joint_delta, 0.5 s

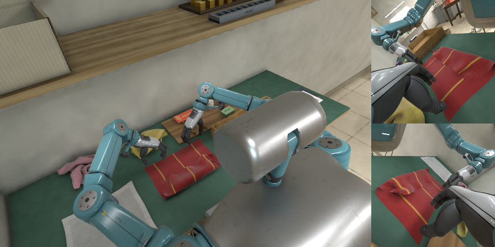R joints 86 25 -64 66 103 -85 -59, 572 -106 60, -7 1 -100, -14 99 2, 59, tips 15 10 124, 22 84 125, 4 84 125. L joints 90 27 -72 68 109 -80 -59, 569 102 59, -7 0 -100, 14 99 -1, 59, tips 15 -10 125, 21 -84 126, 4 -84 126. Torso joints 202. Base. Camera -37 298 794, 64 -38 -66, -55 -83 -6

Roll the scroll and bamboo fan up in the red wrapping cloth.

R479493492484478536439501t500500500i500500500m500500500 L485497477490489545441501t500500500i500500500m500500500 B500500500
